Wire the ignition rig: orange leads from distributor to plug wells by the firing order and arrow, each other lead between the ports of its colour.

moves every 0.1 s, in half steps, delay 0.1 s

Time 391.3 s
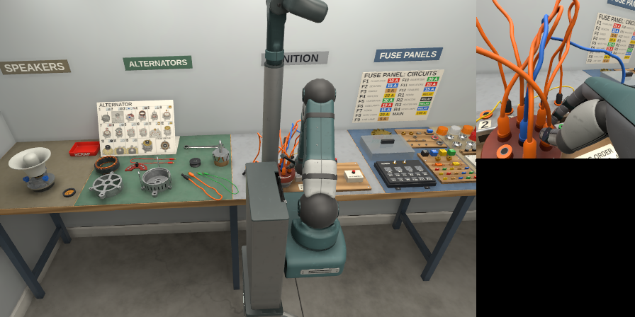C535 R558722549462580546562486577000t518537624i517560626m506544569e561601478

R497522496t499511496i501483494
R498512499t499503499i499494498
R497500501t499499500i499501500
R500500500t499497500i499504500
Rt500495500i499505500
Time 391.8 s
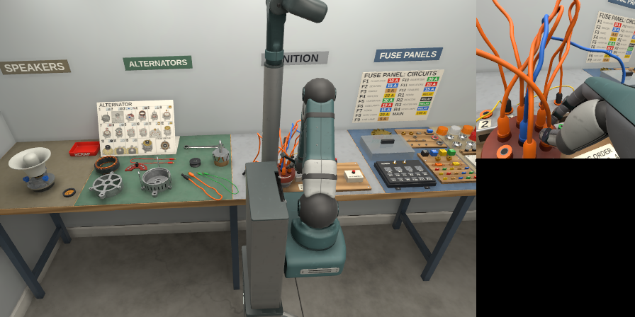C535 R558722549462581545562487577002t518536624i517561627m506544569e561600477

Rt498491500i498508499m500500502
Rt498492501i499505499
Rt498496501i499502499m500500502
Ri499499500m500500502
R501498498t499501500m500500502
R506486492500502500500m500500502
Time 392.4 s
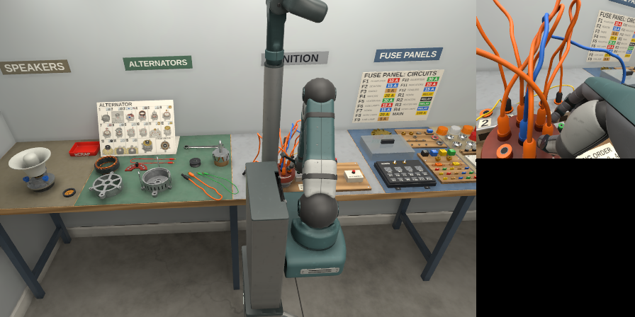C535 R558722549462581544562488577013t516527624i516567625m506544571e561600477

R513474482500504500500m500500502
R518466477500504500500
R521464475499504497500
R530466470491498487500
R542468465484490474500
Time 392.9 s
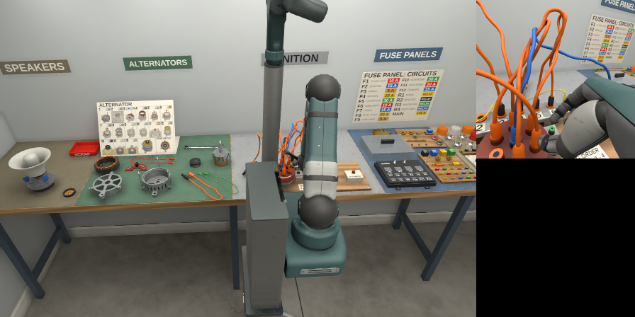C535 R562715545463581545565487575012t516528624i515567626m506543574e562594470

R550466462479486470500
R550466460477484469500
R550468460475482470500
R549470464477482473500
R531482477485490484500
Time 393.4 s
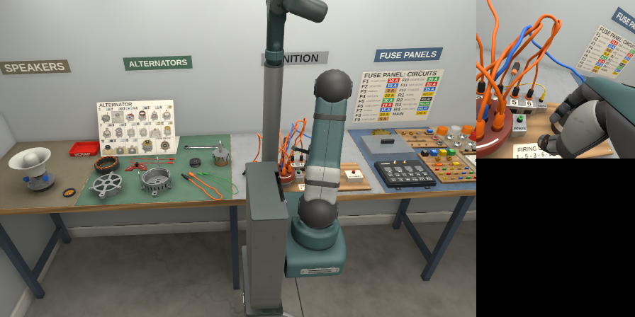C535 R575706534483595524550487586012t516528624i515567626m506543574e563584452

hold
R503500499
hold
hold
B495500501
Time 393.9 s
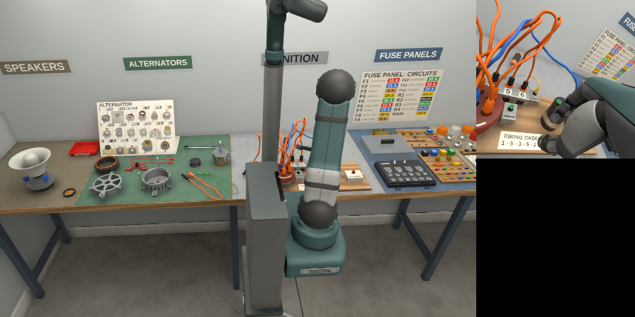C535 R579704530488598518545489588012t516528624i515567626m506543574e563583447

B485500504
B474500507
B464500509
B455500511
B448499513
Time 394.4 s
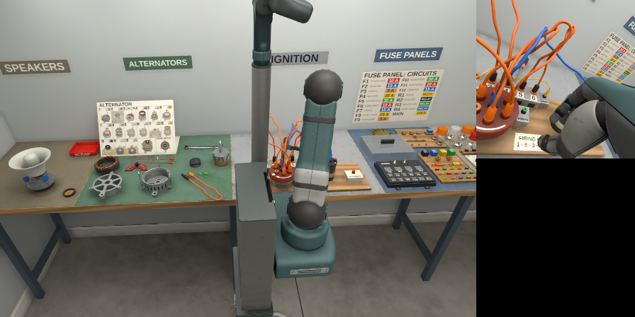C535 R567704531488598517544490589012t516528624i515567626m506543574e552583447

B442499515
B437499515
B434499515
B434499516
B435499515
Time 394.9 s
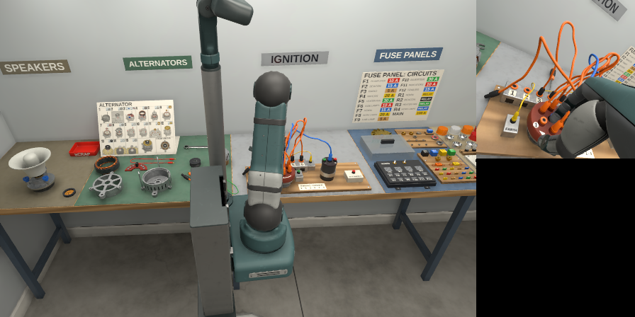C535 R528704530487598517539489591012t516528624i515567626m506543574e518583446

B437499515
B442499514
B448499512
B455499510
B464500508
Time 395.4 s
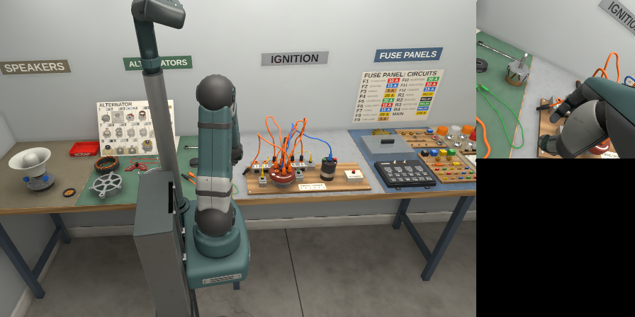C535 R489704526486598516534489594012t516528624i515567626m506543574e484583442

B474500505
B484500504
hold
hold
hold
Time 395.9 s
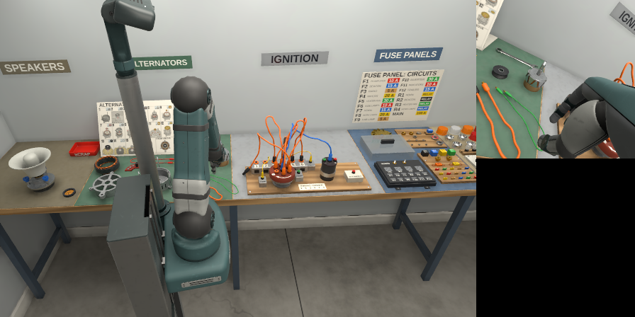C535 R474704525486598516532489594012t516528624i515567626m506543574e471583440

hold
hold
R500500500
hold
hold
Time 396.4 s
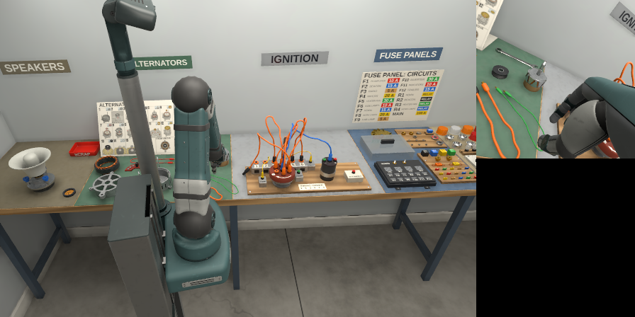C535 R475704525486598516532489594012t516528624i515567626m506543574e471583440

hold
R526520537495500496500t500498500i500501500
R554542577492498489500
R568556597488496488500
R572558599488494488500
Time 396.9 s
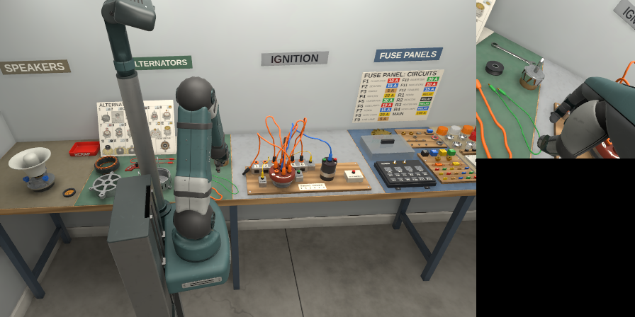C535 R480708533489599513531491595014t515527624i515567626m506543574e473587449

R571556597489492486500
R572554599489490486500
R574556600490490489500
R572556595492494489500
R567550572495498493500
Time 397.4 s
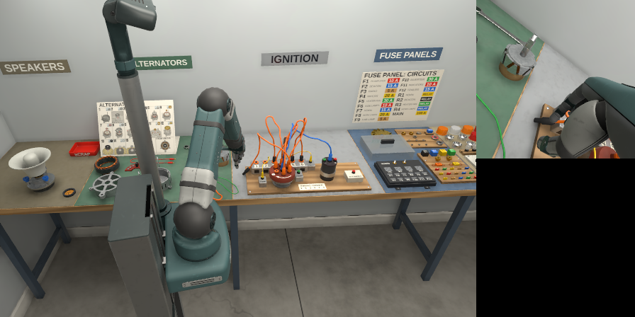C535 R499724560500600500523500597015t515526624i515568626m506544574e482606474

R559540548
R537522525499502497500
R514506507
hold
hold
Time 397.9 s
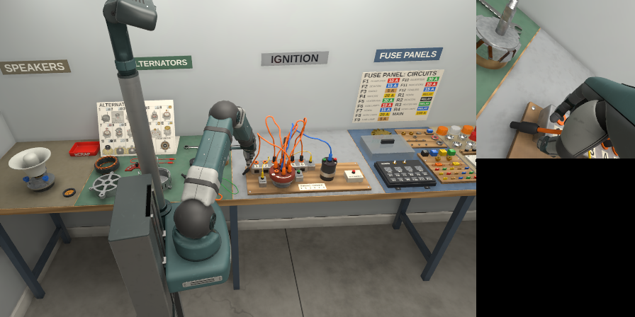C535 R511733572503600496523503597015t515526624i515568626m506544574e488620483

R494520508503498499500
R487538514
R488542512
R490538506500498500500
R495528502
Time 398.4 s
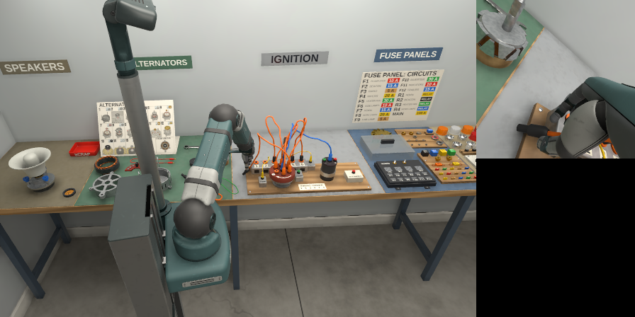C535 R509739574504600498522502598015t515526624i515568626m506544574e488624485

R499520502
R500512500
hold
hold
hold
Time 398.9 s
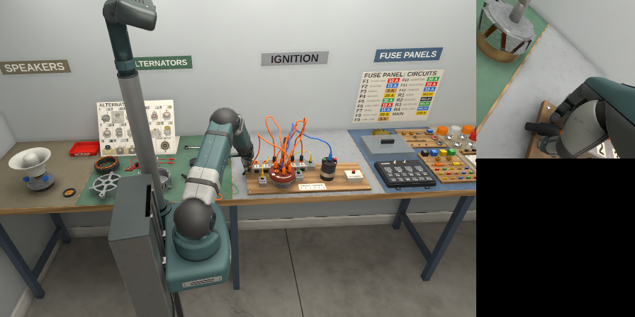C535 R509744574504600498521501598015t515526624i515568626m506544574e488628487

hold
Rt500505500i500493500
hold
R500500500t500505500i501493499
Rt500504500i501493499
Rt500499500
Rt501511496i502488496m500500499
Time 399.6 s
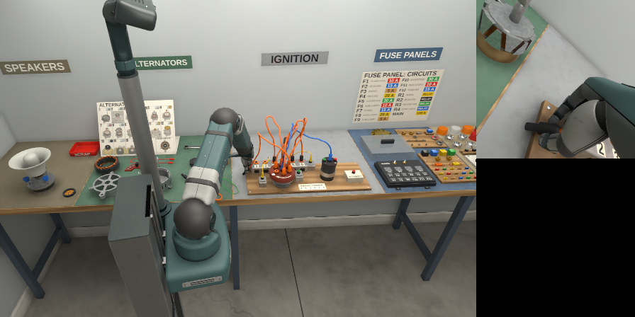C535 R509744574504600498521501598007t515530625i516561626m506544574e488628487

Rt502524491i504478490m500500497
Rt504534485i506470484
Rt503532486i504470484m500500497
Rm500500497
Ri505470484m500500497
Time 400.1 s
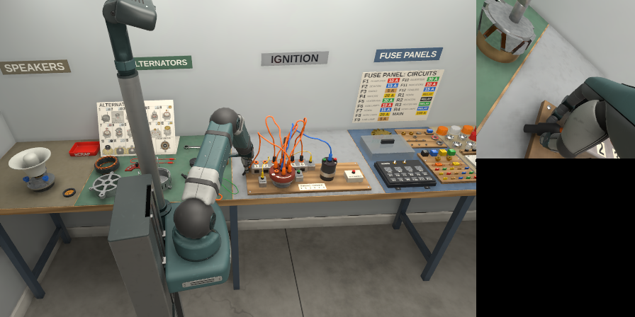C535 R509744574504600498521501598004t514532624i517558625m506544571e488628487

Rm500500497
hold
Rt505532486m500500497
hold
hold
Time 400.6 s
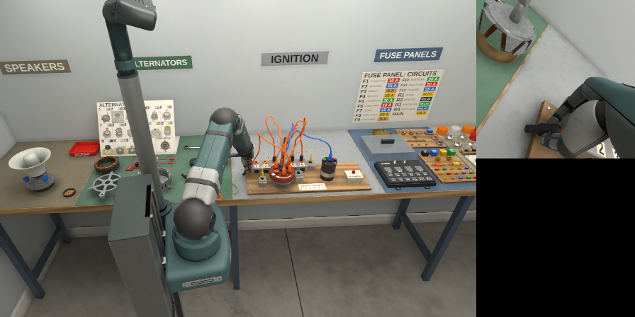C535 R509744574504600498521501598004t513532624i516558625m506544567e488628487

R496476498503492495500m500500497
R494452499503484488500
R499440502502476481500
R508440506504470473500m500501499
R516444512506466470500
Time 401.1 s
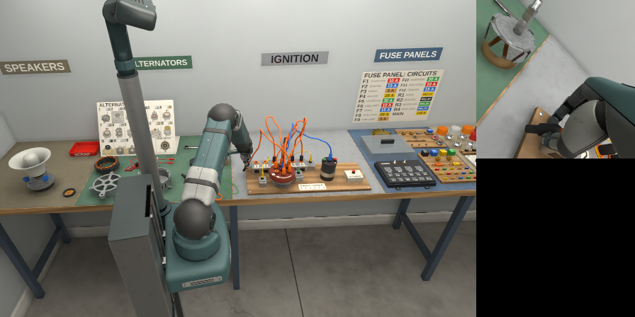C535 R508736575512599501510498599004t513532624i516558625m506544563e487622484

R523448513506466465500
R531454515505466462500
R539462516506468461500
R555482520509474462500
R568506520509484467500
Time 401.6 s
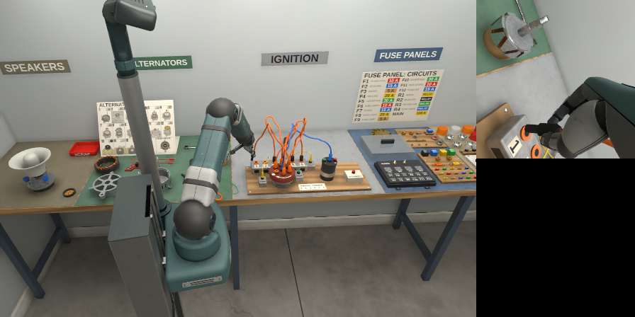C535 R517722579542589515476495597005t513532624i516558625m507545563e487616481

R562524514507492477500
R548530507504498487500
R525520503503500493500
hold
hold
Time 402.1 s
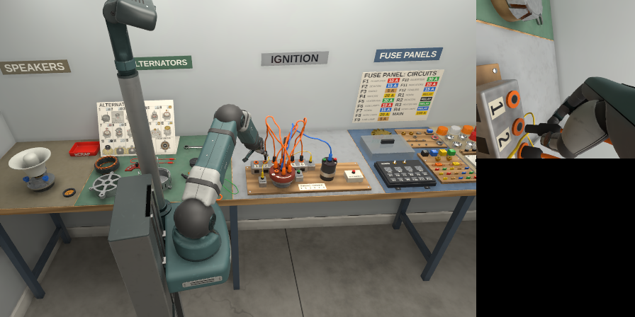C535 R531726583557579524468495595005t513532624i516558625m507545563e492624484

hold
R501500498
hold
R496508498
R495518497
R496516498
R498508499500500500500
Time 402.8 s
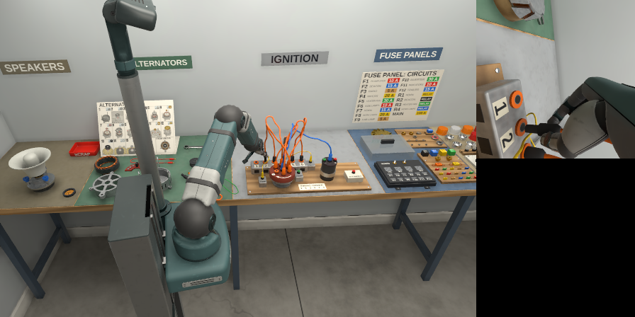C535 R530728583557579524468494594005t513532624i516558625m507545563e492625484

R501504498
R501506498
R500508500
R500510500
R501512498
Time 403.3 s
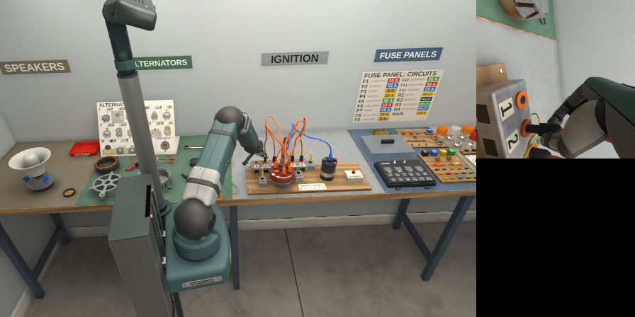C535 R530730583557578524468494594004t513532624i516558625m507545563e492626485

R502508496
R503508495
R504510497
R504512500
R503512499
